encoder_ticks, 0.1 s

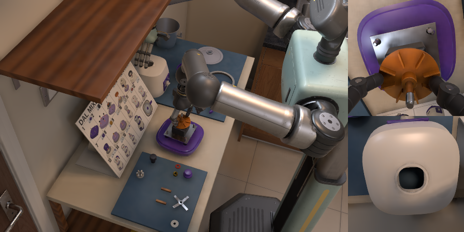R joints 110 30 -135 58 -69 32 39, 665 -380 183, 1 0 -100, 20 98 0, 126, tips 0 -98 129, 23 97 132, 0 96 132, -23 97 132. L joints 105 -1 -114 92 -65 14 59, 476 -64 129, 1 -1 -100, 57 82 -1, 53, tips 0 37 145, 23 -78 145, 0 -34 145, -23 -78 145. Torso joints 811. Base. Camera 427 989 1291, 5 -67 -74, -99 -13 5
3299,2388,517,2708,1266,2412,2490,126,0,-98,129,23,97,132,0,96,132,-23,97,132,3246,2035,752,3100,1313,2205,2721,53,0,37,145,23,-78,145,0,-34,145,-23,-78,145,811,0,0,2048

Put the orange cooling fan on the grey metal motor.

3297,2384,514,2700,1266,2417,2487,126,0,-98,129,23,96,132,0,97,132,-23,97,133,3228,2031,740,3093,1321,2196,2717,38,0,28,144,23,-79,145,0,-24,144,-23,-78,145,810,0,0,2048
